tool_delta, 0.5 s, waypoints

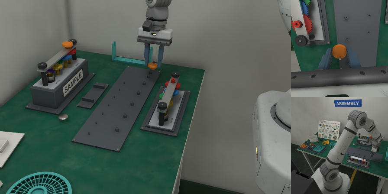R 41 482 973, -3 99 -13, -96 0 28, 34. Base. Camera 568, 2 54 84, 100 -3 0

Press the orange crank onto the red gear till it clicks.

R562418480500513500488 B500500500
